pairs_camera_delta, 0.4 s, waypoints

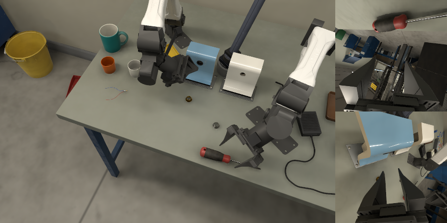R 87 -152 1002, 72 39 57, 65 -12 -75, 36. L 188 130 842, -74 58 34, 53 81 -24, 75. Camera 890, -2 -53 -85

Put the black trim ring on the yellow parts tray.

R: position x=+14 y=+11 z=+8 rotation rx=-0.5 ry=-3.2 rz=-3.9
